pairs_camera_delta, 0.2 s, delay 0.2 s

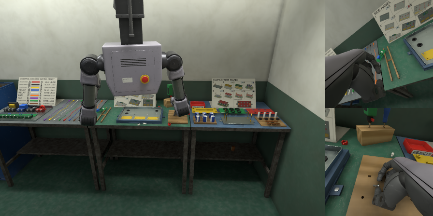R 113 65 1853, -39 82 41, 37 -27 89, 7, tips 16 31 108, 22 63 110, 5 43 74, -11 40 66, -27 38 59. L -534 -54 1615, 1 92 40, 17 39 -90, 6, tips 16 -31 108, 22 -61 109, 5 -43 74, -11 -40 66, -27 -38 60. Base. Camera 1599, -1 -92 -40

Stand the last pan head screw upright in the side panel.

R: position x=-1 y=+6 z=+2 grip=+1 thumb thumb_x=+0 thumb_y=+0 thumb_z=+1 index index_x=+0 index_y=+0 index_z=+0 middle middle_x=+0 middle_y=+0 middle_z=+0 ring ring_x=+0 ring_y=+0 ring_z=+0 little little_x=+0 little_y=+0 little_z=+0 | L: grip=-1 thumb thumb_x=+0 thumb_y=-1 thumb_z=+0 index index_x=+0 index_y=+1 index_z=+0 middle middle_x=+0 middle_y=+0 middle_z=+0 ring ring_x=+0 ring_y=+0 ring_z=+0 little little_x=+0 little_y=+0 little_z=-1
